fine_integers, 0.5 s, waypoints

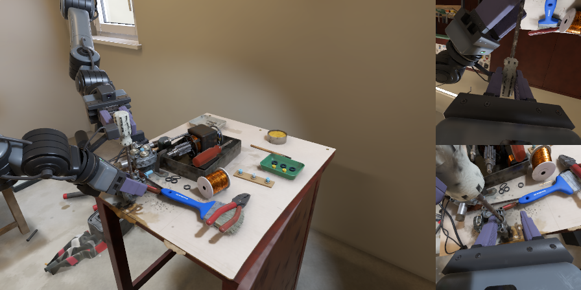R 304 56 57, 5 72 -70, 100 -8 -2, 50. L 288 66 188, 92 -30 -25, 31 95 1, 28. Base. Camera 768 -255 440, -51 72 -47, 81 59 1
30380,5573,5714,-18323,-16766,-7582,5040,28843,6613,18830,2972,18029,-2152,2781,0,0,0

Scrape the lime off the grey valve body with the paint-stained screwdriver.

30308,5458,5076,-18456,-16918,-7609,4999,29113,7956,18441,2935,18151,-2266,0,-7,-15,-1
